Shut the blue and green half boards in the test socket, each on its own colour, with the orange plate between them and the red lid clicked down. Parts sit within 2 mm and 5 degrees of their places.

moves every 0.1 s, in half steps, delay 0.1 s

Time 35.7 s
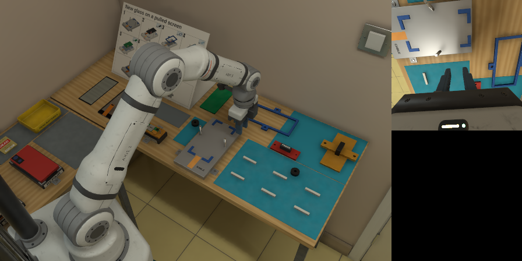C548 R531745468499600500559500580026e473634417

R608502476
R606506475
R601518476
R591530479
R564542486
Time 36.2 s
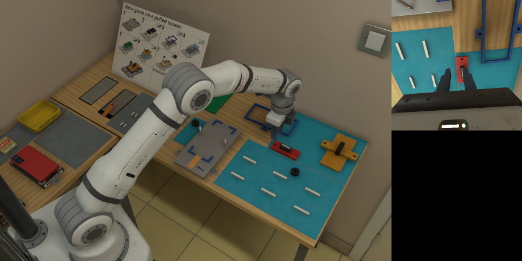C548 R559749461499600500559501580026e489649416

R535544493
R511526498500498497500
hold
hold
R499500502
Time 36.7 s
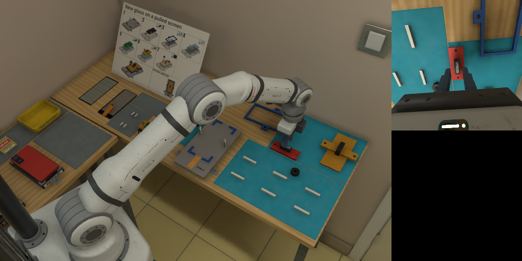C548 R563755460500600500559500581026e492654416

hold
R500506500
R500516500500502500500
R502526501
R502530501
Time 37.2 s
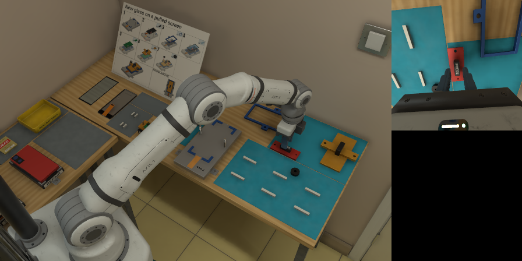C548 R564759461500600500560500580026e493656417

R500526500
R500520500
R500516500
R500510500
R498506499
